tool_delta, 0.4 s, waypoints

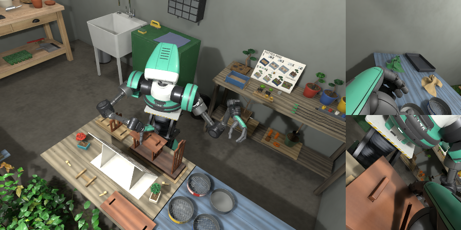R -68 1136 947, 18 97 -15, 56 2 83, 96, tips 17 -20 120, 20 114 119, 4 112 122, -13 111 120, -28 102 104. L 431 942 814, -45 58 -68, -78 11 61, 29, tips 15 -24 124, 21 -69 125, 4 -69 125, -12 -69 122, -28 -72 109. Base. Camera 2112, 6 69 72, 100 -9 0

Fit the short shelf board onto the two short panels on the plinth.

R502501507500500500500t498514504i501491503m500491501r500494502l500500500 L500500500500500500501t500500500r500500500l500500500 B500500500
